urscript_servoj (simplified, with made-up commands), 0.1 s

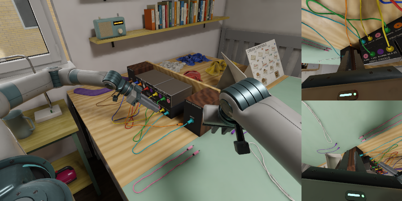R joints 87 78 -74 130 79 -71 34, 559 -360 203, 53 20 -82, -34 94 0, 21. L joints 80 32 -86 111 58 -50 34, 663 -36 122, 44 -59 -67, 80 60 0, 20. Torso joints 666. Base. Camera 98 -420 595, 69 50 -53, 56 -83 -7
right: servoj([1.5145, 1.3608, -1.2931, 2.2681, 1.3743, -1.2355, 0.5925])
right: rq_move(213)
left: servoj([1.4029, 0.5640, -1.4948, 1.9376, 1.0058, -0.8690, 0.5859])
left: rq_move(215)
set_torso([0.666])
set_base([0.000, 0.000, 0.0000])

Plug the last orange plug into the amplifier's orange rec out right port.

left: servoj([1.4004, 0.5559, -1.4954, 1.9297, 1.0037, -0.8716, 0.5913])
set_base([0.000, 0.000, -0.0003])
